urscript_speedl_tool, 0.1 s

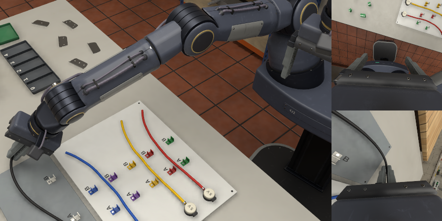R -356 706 513, -68 73 -5, -73 -69 -2, 5. L 279 457 489, 0 100 0, -76 0 65, 110. Camera 746, 0 73 68, 100 0 0

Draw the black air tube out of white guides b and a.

speedl(in_tool([-0.004, -0.012, 0.025, -0.05, 0.02, -0.08]), a=5) # right
rq_move(255) # right
speedl(in_tool([0.000, 0.000, 0.000, 0.00, 0.00, 0.00]), a=5) # left
rq_move(0) # left
